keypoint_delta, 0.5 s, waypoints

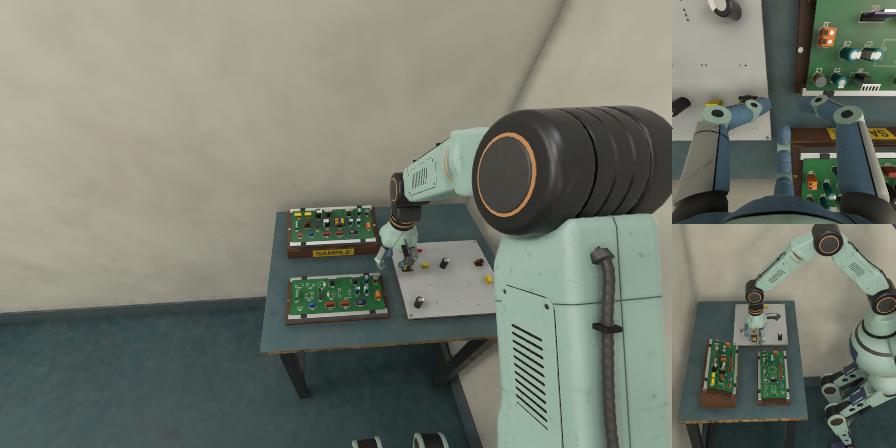R 156 615 439, -1 100 -2, -90 0 43, 36, tips 0 -26 146, 22 13 146, -22 13 146. Base. Camera 685, 0 73 69, 100 0 0

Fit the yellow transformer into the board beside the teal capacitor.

R556523517508500503499501506t500500500i500500500m500501500 B500500500
